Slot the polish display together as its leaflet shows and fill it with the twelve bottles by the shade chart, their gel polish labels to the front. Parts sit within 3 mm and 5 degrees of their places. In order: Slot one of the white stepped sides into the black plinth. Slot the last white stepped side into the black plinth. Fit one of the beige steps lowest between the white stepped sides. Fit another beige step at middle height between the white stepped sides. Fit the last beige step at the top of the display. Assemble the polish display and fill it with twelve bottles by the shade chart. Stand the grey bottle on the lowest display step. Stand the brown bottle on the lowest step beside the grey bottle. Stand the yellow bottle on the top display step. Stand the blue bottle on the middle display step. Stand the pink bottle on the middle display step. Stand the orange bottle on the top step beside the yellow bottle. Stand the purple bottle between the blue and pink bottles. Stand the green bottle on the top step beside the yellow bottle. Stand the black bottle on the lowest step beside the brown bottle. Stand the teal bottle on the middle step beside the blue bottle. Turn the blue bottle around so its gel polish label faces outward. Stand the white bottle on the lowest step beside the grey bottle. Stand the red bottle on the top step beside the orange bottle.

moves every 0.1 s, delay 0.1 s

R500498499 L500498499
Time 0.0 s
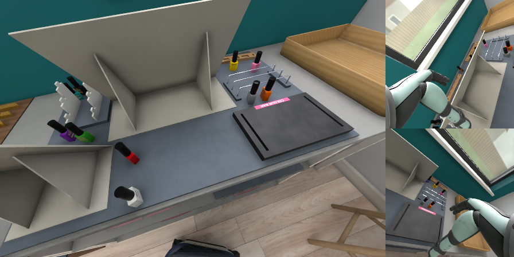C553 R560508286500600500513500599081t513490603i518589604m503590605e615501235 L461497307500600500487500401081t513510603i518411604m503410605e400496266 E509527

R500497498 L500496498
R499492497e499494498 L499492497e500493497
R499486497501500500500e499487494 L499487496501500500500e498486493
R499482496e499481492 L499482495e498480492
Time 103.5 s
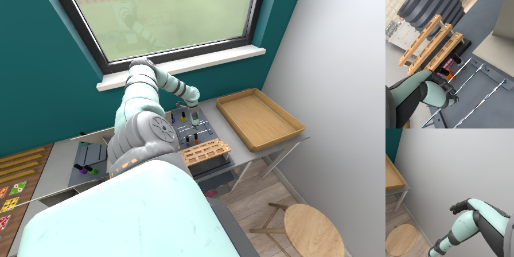C549 R627528248500600500586500551081t513490603i518589604m503590605e599508165 L493650381490596526466473590001t514468605i518454606m503455605e454550357 E560548

hold
hold
L500489496
L501480491500500501500
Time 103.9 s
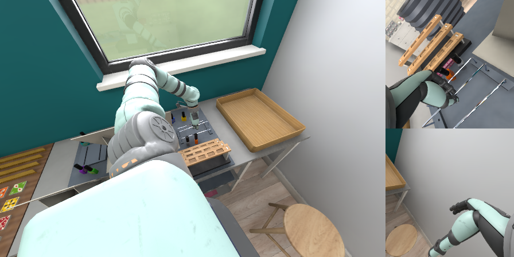C549 R627528248500600500586500551081t513490603i518589604m503590605e599508165 L493650381490596526466473590001t514468605i518454606m503455605e454550357 E560548

L504476480500500502500
L506476468500501502500
L508481460500501503500
L509488456499501503500
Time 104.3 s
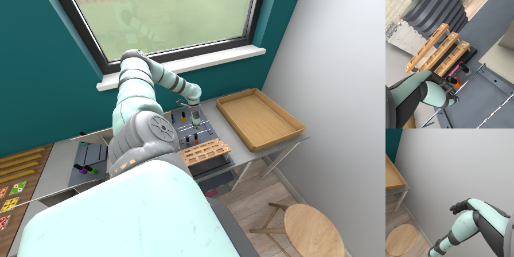C549 R627528248500600500586500551081t513490603i518589604m503590605e599508164 L495641373489596526467471590001t514468605i518454606m503455605e450542355 E560548

L509493455499500503500
L508497456499500503500
L507503467e508502503
L504508479
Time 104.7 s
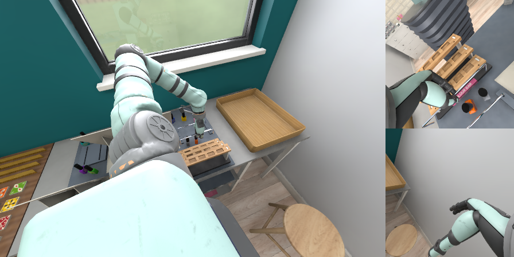C549 R627528248500600500586500551081t513490603i518589604m503590605e599507165 L499638353484595526469470590001t514468605i518454606m503455605e450539355 E560548

L502506488
L500502495
hold
hold
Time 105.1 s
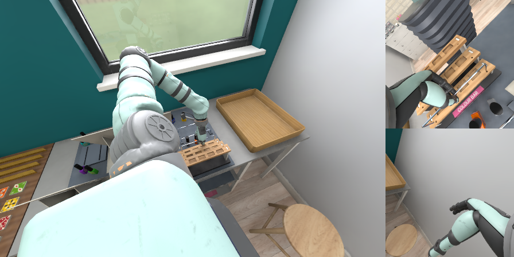C549 R627529248500600500586500551081t513490603i518589604m503590605e599508165 L500641349484595526469470590001t514468605i518454606m503455605e451541356 E560548

hold
hold
hold
L499501499500501500500
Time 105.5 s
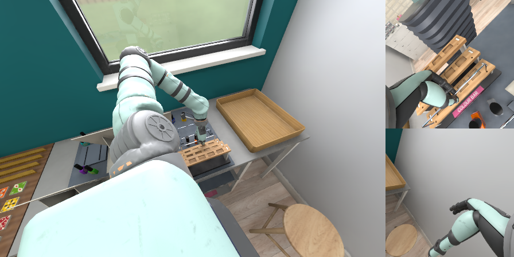C549 R627529248500600500586500551081t513490603i518589604m503590605e599508165 L500641349484595525469471590001t514468605i518454606m503455605e451541356 E560548

L499502499
L499501500
hold
L500502499
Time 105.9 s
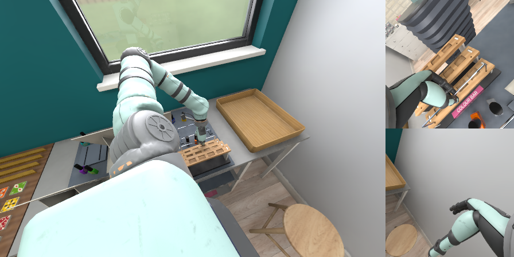C549 R627529248500600500586500551081t513490603i518589604m503590605e599508165 L500642349484595525470471591001t514468605i518454606m503455605e452542356 E560548

L500505498
L500506498
L500505499
L499503499
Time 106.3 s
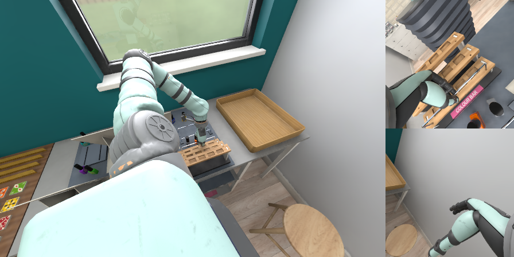C549 R627529248500600500586500551081t513490603i518589604m503590605e599508165 L500645349484595526470471591001t514468605i518454606m503455605e452543356 E560548

hold
hold
L500499499
hold
hold
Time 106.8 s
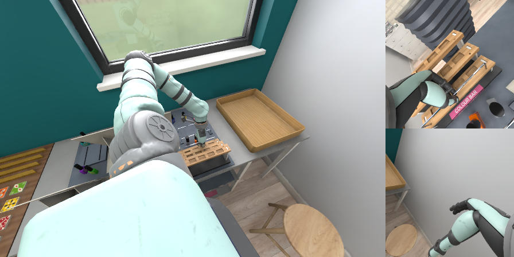C549 R627529248500600500586500551081t513490603i518589604m503590605e599508165 L500646349484595526470471591000t514467605i518454606m503455605e453544356 E560548

L500498498t499502500i500498500m500497500
Lt499508500i500492500m500491500
Lt499508500i500492500
Lm500493501
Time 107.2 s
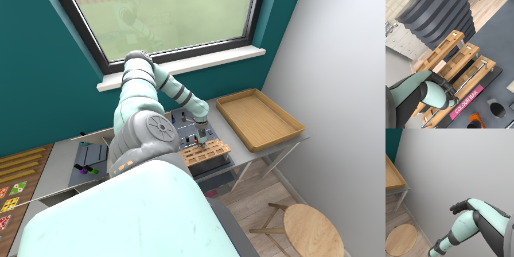C549 R627529248500600500586500551081t513490603i518589604m503590605e599508165 L500646349484595526470471591008t513471605i518450606m503451605e453544356 E560548

Li500497500m500493501
L500499497m500493501
L500497497t500501500m501492501
L500489498500496500500t500504500i500497500m501488502
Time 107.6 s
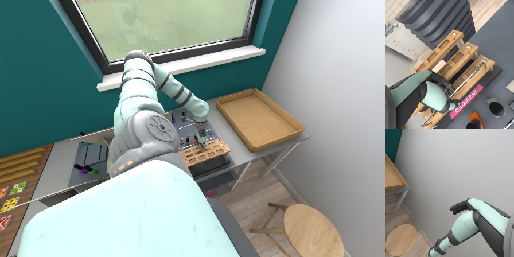C549 R627529248500600500586500551081t513490603i518589604m503590605e599508164 L500646349484595525470471591015t513475605i518446606m503449604e453544356 E560548

L500482500501489500500m501488502
L500483504502480501500m500496501
L499487508503471501500m499502500
L499491511503467501500m499504499
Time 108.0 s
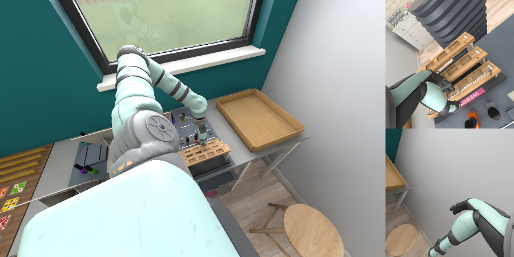C549 R627529248500600500586500551081t513490603i518589604m503590605e599508165 L500639351476595522445468577025t513479605i518443606m504439606e449539355 E560548

L499494512502467501500
L499496511502467501500
L499496511502467502500m500501500
L499497510502467502500
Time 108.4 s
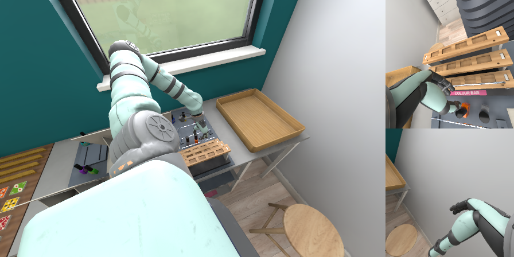C549 R627529248500600500586500551081t513490603i518589604m503590605e599508165 L499638356465593509415464539024t513479605i518443606m503442605e446536353 E560548

L499497510502467502500
L499498510502467503500
L499498510501467503500
L498499510501467502500
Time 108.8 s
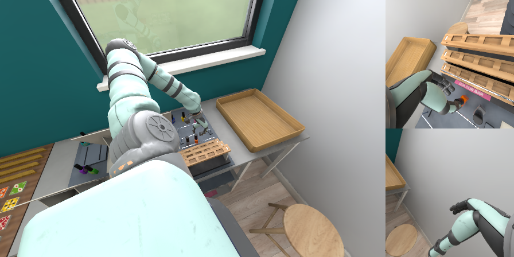C549 R627529248500600500586500551081t513490603i518589604m503590605e599508165 L499637360461592495408460498024t513479605i518443606m503442605e445535352 E560548

L498499511501467502500
L498499510500467503500
L498500510499467503500
L497501510499466503500
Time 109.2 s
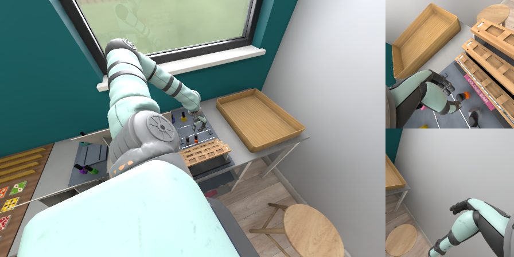C549 R627529248500600500586500551081t513490603i518589604m503590605e599508165 L498638365466590472426456450024t513479605i518443606m503442605e445535352 E560548

L497502510499466502500
L497502510499467502500
L497503509499467502500
L497505508499467502500
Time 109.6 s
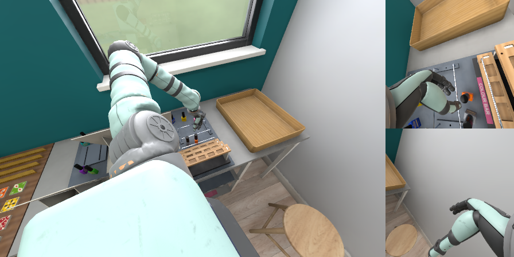C549 R627529248500600500586500551081t513490603i518589604m503590605e599508165 L497639369481588456462453421024t513479605i518443606m503442605e446537353 E560548

L497507506498467502500
L497508505498467501500e509506504
L497510504498467501500
L497511503498468500500
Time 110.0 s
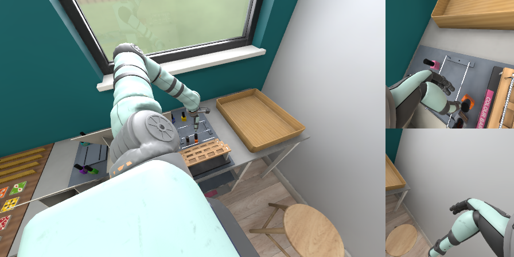C549 R627528248500600500586500551081t513490603i518589604m503590605e599508165 L497644372504586449506449414024t513479605i518443606m503442605e449539354 E560548

L497511502498471500500
L498507500499482500500
L499502499500493500500
hold
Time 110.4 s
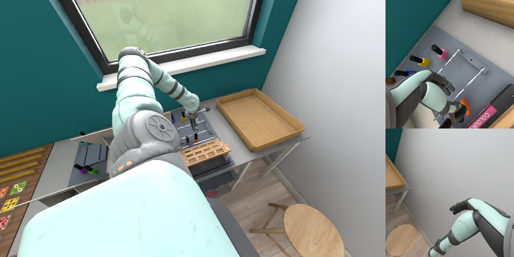C549 R627528248500600500586500551081t513490603i518589604m503590605e599508165 L496647372519585450530447421024t513479605i518443606m503442605e450541355 E560548

hold
L500507496500499500500
L499515494
L499515495500499500500
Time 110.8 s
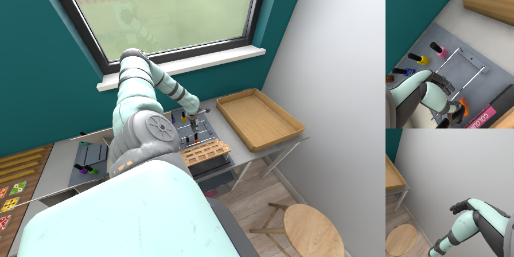C549 R627528248500600500586500551081t513490603i518589604m503590605e599508165 L497650372519585450531447421024t513479605i518443606m503442605e451542356 E560548

L499512497
L499507499
L500502499
hold
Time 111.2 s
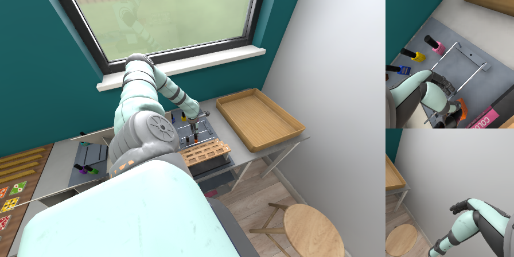C549 R627528248500600500586500551081t513490603i518589604m503590605e599508165 L496655371520585450532447422024t513479605i518443606m503442605e453546356 E560548

hold
Lt501494500i500506500m500507500
Lt501488500i500509500m500510501
Li500509500m500511500
Li500507500
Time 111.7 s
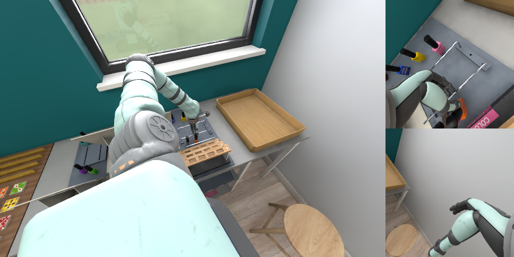C549 R627528248500600500586500551081t513490603i518589604m503590605e599508165 L496655371520585451532447422015t513474605i518447606m503447606e453546357 E560548

hold
hold
Lt499498499
hold
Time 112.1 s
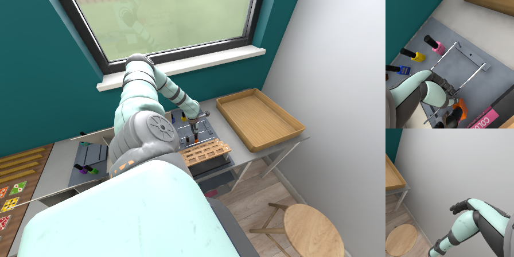C549 R627528248500600500586500551081t513490603i518589604m503590605e599508165 L496655371520585451532447422001t514468605i518454606m503454605e453546357 E560548

Lt500499500
hold
Lt501501501
hold
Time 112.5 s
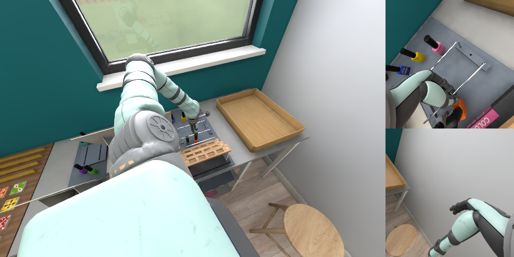C549 R627528248500600500586500551081t513490603i518589604m503590605e599508165 L496655371520585451532447422000t513466605i518454606m503454605e453546356 E560548

hold
L499498500
L499496501
L499495501
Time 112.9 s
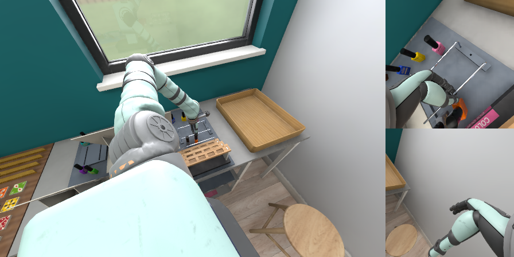C549 R627528248500600500586500551081t513490603i518589604m503590605e599508165 L496655371520585451532447422001t514467605i518454606m503454605e453546356 E560548

L499494500
L500492499
L500491498
L500491498
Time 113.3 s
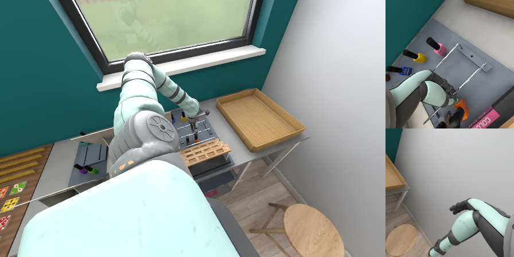C549 R627528248500600500586500551081t513490603i518589604m503590605e599508165 L496653372520585451532447421001t514467605i518454606m503454605e452545356 E560548

L500491499
L500493499
hold
L499497499
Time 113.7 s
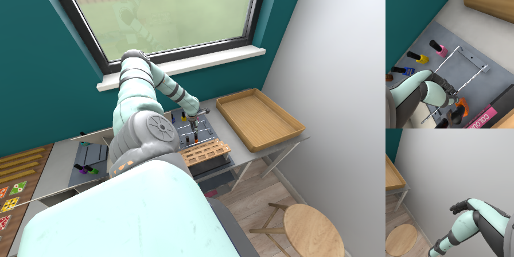C549 R627528248500600500586500551081t513490603i518589604m503590605e599508165 L496650372520585451532447421001t514467605i518454606m503454605e451543356 E560548

hold
hold
hold
hold
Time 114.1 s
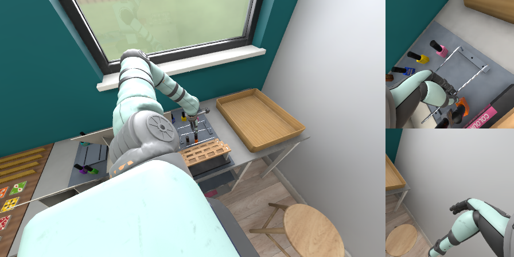C549 R627528248500600500586500551081t513490603i518589604m503590605e599508165 L496650372520585451532447422001t514467605i518454606m503454605e451543356 E560548

hold
L500487498
L501474495
L502464486500499499500
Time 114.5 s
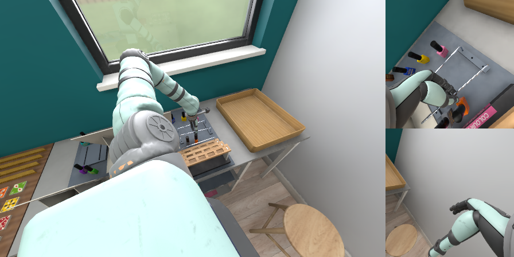C549 R627528248500600500586500551081t513490603i518589604m503590605e599508165 L496647371520585451532447421001t514467605i518454606m503454605e449539354 E560548

L504459475499499497500
L506466463499499497500
L509477454499498497500
L510487450498498498500
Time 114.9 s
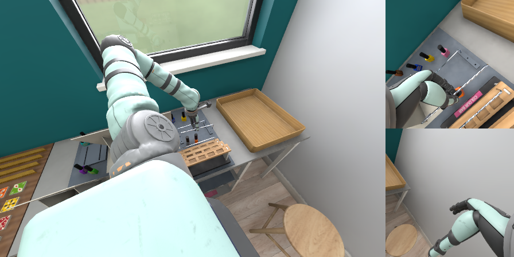C549 R627528248500600500586500551081t513490603i518589604m503590605e599508165 L498633362523584451531446422001t514467605i518454606m503454605e443532350 E560548

L510494450498499498500
L507502460499499498500
L505508473
L502507485
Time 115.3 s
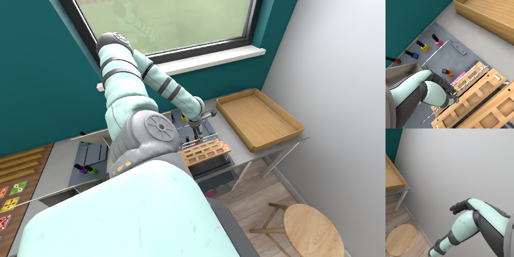C549 R627528248500600500586500551081t513490603i518589604m503590605e599508165 L503631342527583451532444423001t514467605i518454606m503454605e443531350 E560548

L500503494
hold
hold
hold
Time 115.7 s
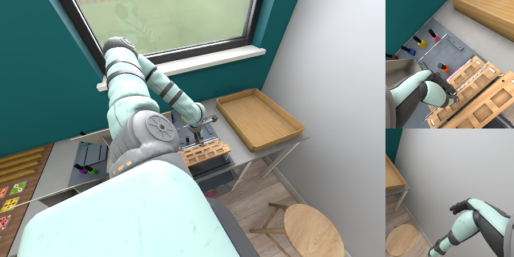C549 R627528248500600500586500551081t513490603i518589604m503590605e599508165 L503633338527582451531444424001t514467605i518454606m503454605e444534352 E560548

hold
L500500499500499500500
L500501499
hold
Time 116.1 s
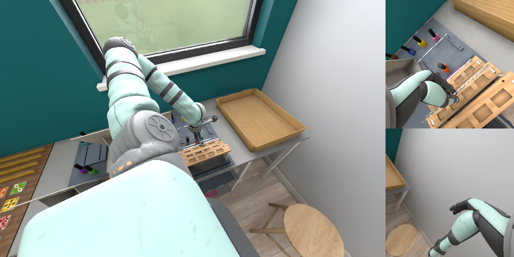C549 R627528248500600500586500551081t513490603i518589604m503590605e599508165 L504633338528582451532444424001t514467605i518454606m503454605e445534352 E560548

L499500499
L499503498
L500506498
L499507499
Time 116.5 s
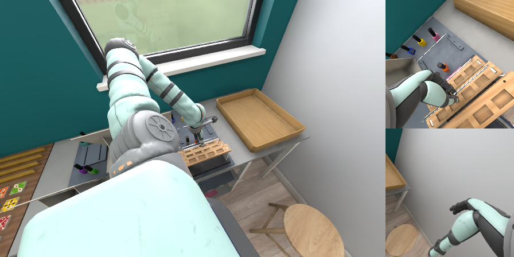C549 R627528248500600500586500551081t513490603i518589604m503590605e599508165 L503634338528582451532444424001t514467605i518454606m503454605e445535352 E560548

L499506500
L499503499
L499501499
hold
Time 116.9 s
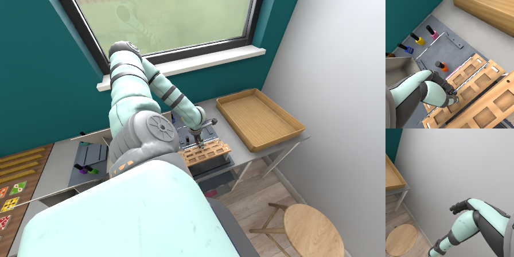C549 R627528248500600500586500551081t513490603i518589604m503590605e599508165 L503638338528582451532444424001t514467605i518454606m503454605e446537353 E560548

hold
hold
hold
hold
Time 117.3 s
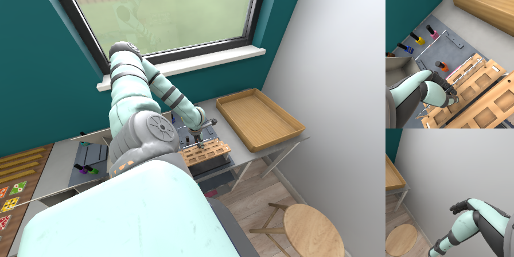C549 R627528248500600500586500551081t513490603i518589604m503590605e599508165 L503638338528582451532444424001t514467605i518454606m503454605e446537353 E560548

L499496501
L499494502
L498495502
L498497502
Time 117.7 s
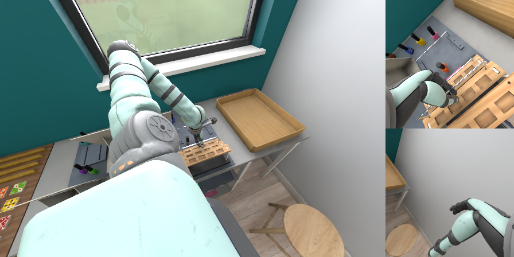C549 R627528248500600500586500551081t513490603i518589604m503590605e599508165 L503637339528582451532444424001t514467605i518454606m503454605e446536353 E560548

L499499500
L500501497
L501502495
L501501496
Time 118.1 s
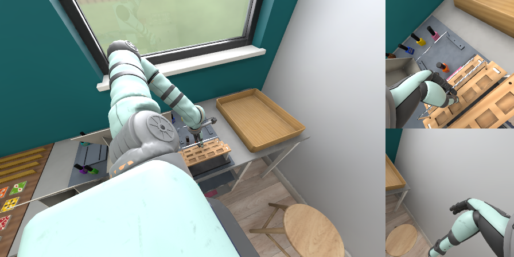C549 R627528248500600500586500551081t513490603i518589604m503590605e599508165 L503637339528582451532444424001t514467605i518454606m503454605e446536353 E560548

L500500497
hold
hold
hold
L500495499
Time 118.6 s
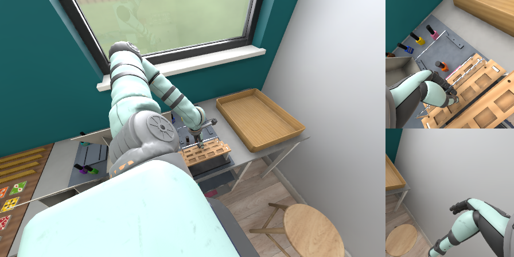C549 R627528248500600500586500551081t513490603i518589604m503590605e599508165 L503638338528582451532444424001t514467605i518454606m503454605e446537353 E560548

L500492499
L500492499
L499493499
L499494499
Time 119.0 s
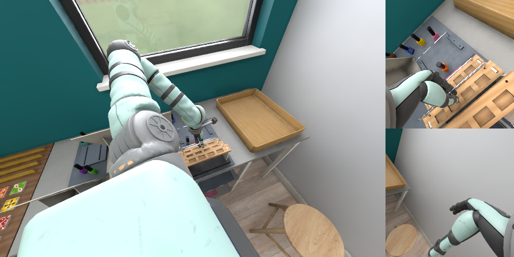C549 R627528248500600500586500551081t513490603i518589604m503590605e599508165 L503636338528582451532444424001t514467605i518454606m503454605e445536353 E560548

hold
hold
L499498499
hold
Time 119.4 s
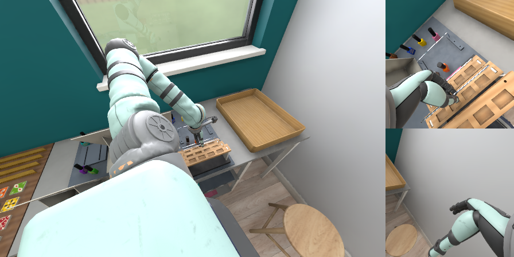C549 R627528248500600500586500551081t513490603i518589604m503590605e599508165 L503634338528582451532444424001t514467605i518454606m503454605e445535352 E560548

hold
hold
hold
L500498499498500499500
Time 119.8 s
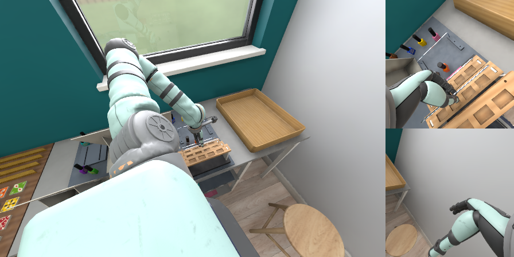C549 R627528248500600500586500551081t513490603i518589604m503590605e599508165 L503634338528582451532444424001t514467605i518454606m503454605e445535352 E560548

L499498499497499498500
L498497499497499497500
L498496499497499498500
L499496499498499499500
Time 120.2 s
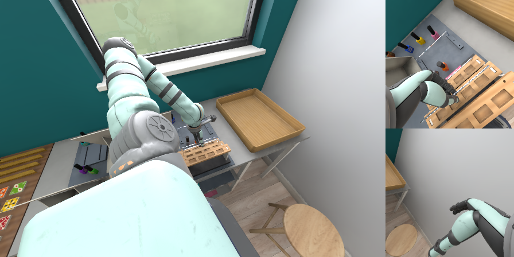C549 R627528248500600500586500551081t513490603i518589604m503590605e599508165 L503634338531579448531440427001t514467605i518454606m503454605e443533351 E560548

hold
hold
hold
hold
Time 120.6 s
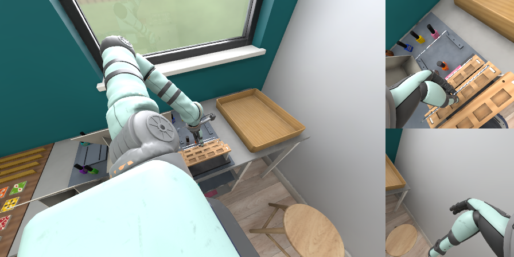C549 R627528248500600500586500551081t513490603i518589604m503590605e599508165 L503633338532579447531438428001t514467605i518454606m503454605e443533351 E560548

L499498498
hold
L500499499
L500501498
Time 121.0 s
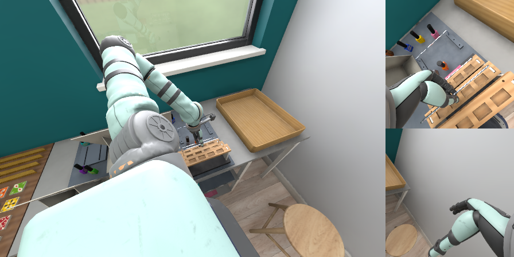C549 R627528248500600500586500551081t513490603i518589604m503590605e599508165 L503633338532579447531438428001t514467605i518454606m503454605e443533351 E560548

L500501498
hold
L499501499
L499504499
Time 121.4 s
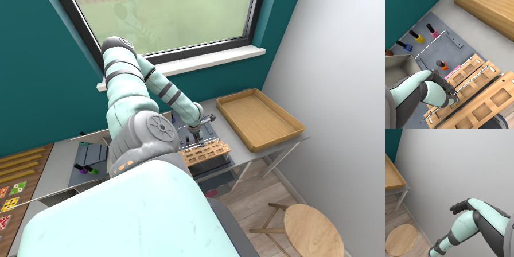C549 R627528248500600500586500551081t513490603i518589604m503590605e599508165 L503634338532579447531438428001t514467605i518454606m503454605e444534351 E560548

L499506499
L500506500
L500504500
L499501499
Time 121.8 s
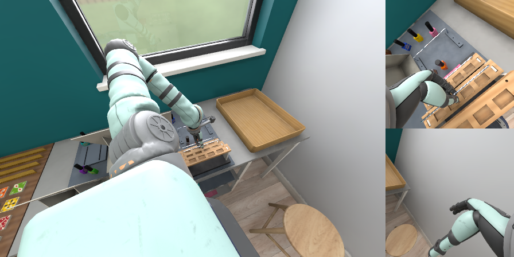C549 R627528248500600500586500551081t513490603i518589604m503590605e599508165 L503637338532579447531438428001t514467605i518454606m503454605e445535352 E560548

hold
hold
hold
hold
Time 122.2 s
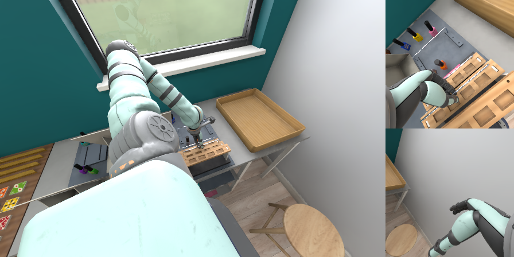C549 R627528248500600500586500551081t513490603i518589604m503590605e599508165 L503637338532579447531438428001t514467605i518454606m503454605e445536352 E560548

L499499500t499504499i500496499m500495500
L499498501t499509499i500491499m500491500
hold
hold
hold
